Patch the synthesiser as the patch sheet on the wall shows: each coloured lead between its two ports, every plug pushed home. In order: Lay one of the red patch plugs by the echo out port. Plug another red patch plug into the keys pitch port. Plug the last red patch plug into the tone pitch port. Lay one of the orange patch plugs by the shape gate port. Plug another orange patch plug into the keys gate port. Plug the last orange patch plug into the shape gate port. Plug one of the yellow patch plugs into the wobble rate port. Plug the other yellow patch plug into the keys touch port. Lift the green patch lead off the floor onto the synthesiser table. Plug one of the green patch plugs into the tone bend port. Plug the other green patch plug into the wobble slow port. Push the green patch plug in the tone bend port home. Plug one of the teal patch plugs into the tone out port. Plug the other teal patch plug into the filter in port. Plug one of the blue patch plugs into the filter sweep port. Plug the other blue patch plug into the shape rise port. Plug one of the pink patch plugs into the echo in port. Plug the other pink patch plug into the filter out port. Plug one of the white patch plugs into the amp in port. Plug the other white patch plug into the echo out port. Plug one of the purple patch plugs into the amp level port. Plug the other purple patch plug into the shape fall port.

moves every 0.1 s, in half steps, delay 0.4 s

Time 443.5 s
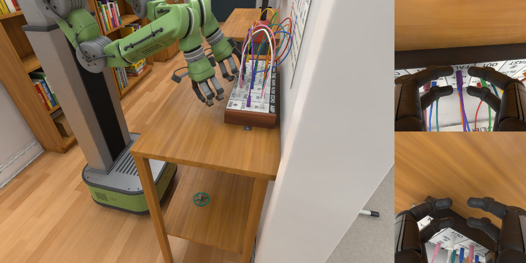C538 R511594414530595494461518590021t519481631i518519631m482519630r482481630e420558434 L538588448555583496527487595021t518518631i518482631m482481630r482519630e451535508

R458456442509542511500 L464466524500500502500
R455454438511546513500 L466466542501498506500
R455454438511546513500 L474474561499498512500
R457454438509546513500 L487482580500498516500
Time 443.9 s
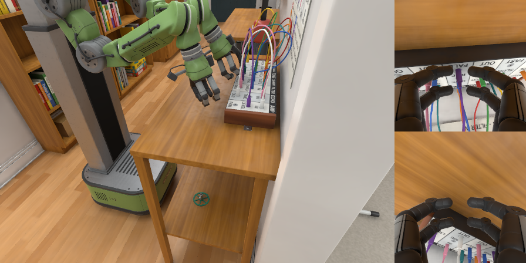C538 R507591409527596494471514595021t519481631i518519631m482519630r482481630e421558432 L536585449555583495527487595021t518518631i518481631m482481630r482518630e449535509

R464458446509540511500 L496490593502500518500
R471466455507534509500 L501492600502500518500
R479476472505522506500 L503494602500498518500
R489488489502510504500 L505494602500498520500
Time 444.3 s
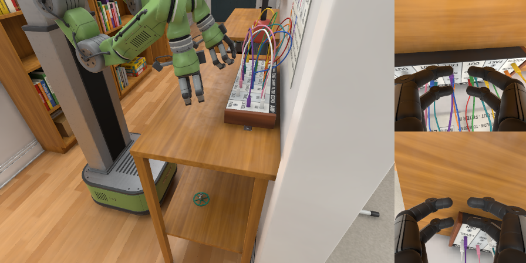C538 R498582396518598495502505600021t519481631i518519631m482519630r482481630e424555427 L530579457552585495527488595021t518518631i518481631m482481630r482518630e444534516

R496496498 L505494600502498520500
L505494600502498518500
L503494600502498520500e514496515
L505494600502498520500e521500512
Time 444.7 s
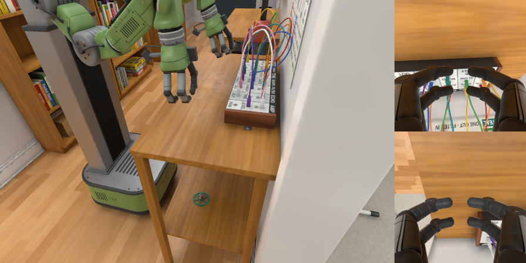C538 R491575387511599497527500596021t519481631i518519631m482519630r482481630e425548423 L529577478541591496529492595021t518518631i518481631m482481630r482518630e441533524

L505492600502498518500e526494513
L502494596500498518500
L503494586500498516500
L502496570502500514500
